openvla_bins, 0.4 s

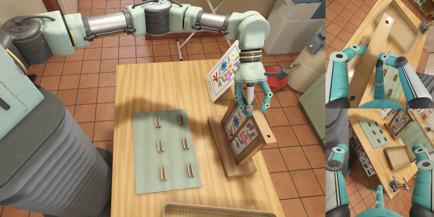R -325 305 309, 59 -20 79, 72 58 -39, 142, tips 0 -82 147, 71 41 147, -71 41 147. L 266 8 617, 10 96 27, -36 29 -89, 19, tips 0 5 146, 35 -20 146, -5 -4 147. Base. Camera 802, 1 -53 -84

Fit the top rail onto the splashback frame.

128 128 128 128 128 128 255 128 128 128 128 128 128 128 128 128 128 129 130 128 128 128 27 128 128 128 128 128 128 128 128 128 128 128 128
